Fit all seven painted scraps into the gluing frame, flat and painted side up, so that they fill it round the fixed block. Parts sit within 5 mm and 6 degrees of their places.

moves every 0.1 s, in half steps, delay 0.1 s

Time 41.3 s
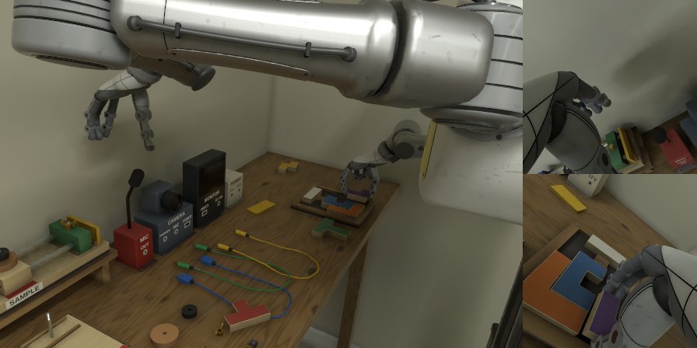C524 R582645553500600500413501549054t513514634i526584636m507584635r489546560e678583495 L438575454500600500591500458104t509510633i525388635m506387635r489387631e459509354

R499508498t499521497
R500510496t499521497
R501510495t499521497
R501508495t499521497
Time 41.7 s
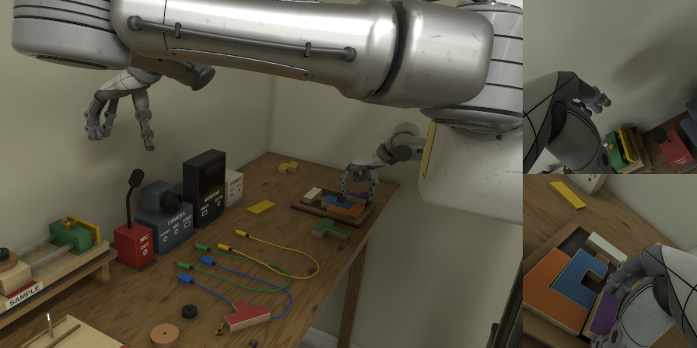C524 R582647553500600499413501549054t513514634i526584636m507584635r489546560e677584495 L437575454500600500591500458104t509510633i525388635m506387635r489387631e459509354

R501508497t499521497
R501506497t499521497m500490498
R504502495t499521497
R504500495t499521497
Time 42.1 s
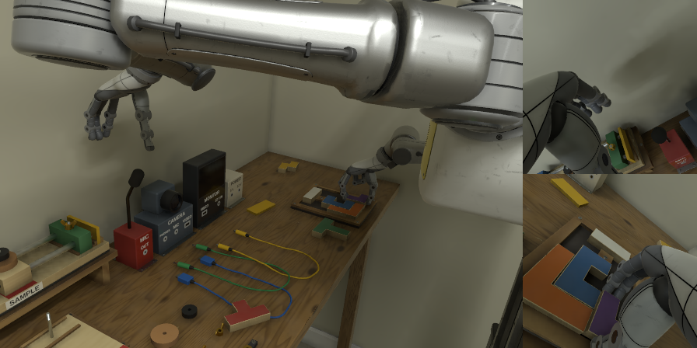C524 R582649553500600499413501549054t513514634i526584636m507584635r489546560e677585494 L437575454500600500591500459104t509510633i525388635m506387635r489387631e459509354

Rt499521497
Rt499521497i499488498
Rt499521497
Rt499521497
Rt499511499i499494499m500495499
Rt500501500i500501500m499500500
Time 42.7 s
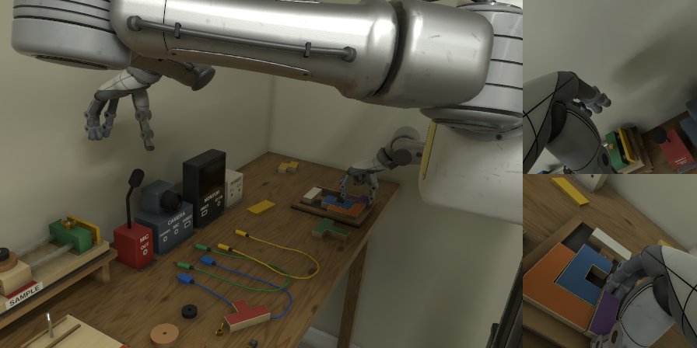C524 R582649553500600499413501549054t513514634i526584635m507584635r489546560e677585494 L437575454500600500591500459104t509510633i525388635m506387635r489387631e459509354

Rt500499500m500501500
Ri500501500
Rt500499500m500501500
Ri500501500m500501500
R502492499t499496500i500505500m500505500r500500501
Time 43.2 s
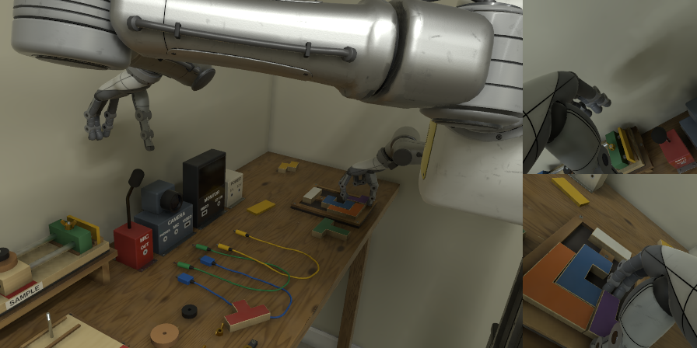C524 R582649553500600499413501549058t512512634i526586635m507586635r489546560e677585494 L437575454500600500591500458104t509510633i525388635m506387635r489387631e459509354

R502484499t499494500i500509500m500508500r500498505
R499468491500496500500t499495500i500507500r500499506
R493446481500490500500t500499500r500499506
R477438458501478502500r500499506
